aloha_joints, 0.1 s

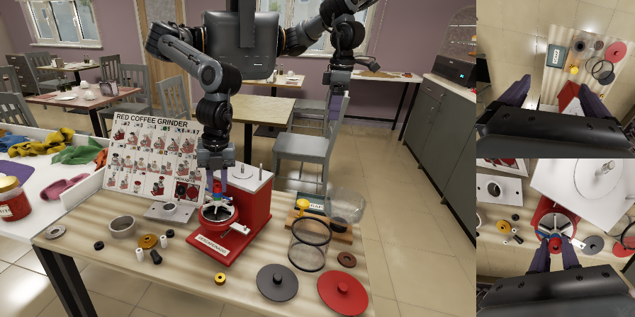R joints 95 16 -115 52 -74 18 136, 637 -210 952, 0 0 -100, 15 99 0, 25. L joints 124 23 -123 90 -72 31 32, 540 169 1113, 0 0 -100, 87 -50 0, 94. Torso joints 437. Base. Camera 1210 -287 1344, -86 20 -47, 22 97 1
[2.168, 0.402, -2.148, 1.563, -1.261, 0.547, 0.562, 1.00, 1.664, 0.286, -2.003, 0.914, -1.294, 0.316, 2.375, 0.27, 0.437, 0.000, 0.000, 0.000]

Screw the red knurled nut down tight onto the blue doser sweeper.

[2.167, 0.403, -2.149, 1.564, -1.261, 0.546, 0.563, 1.00, 1.641, 0.290, -1.947, 0.895, -1.328, 0.273, 2.653, 0.43, 0.437, 0.000, 0.000, 0.000]
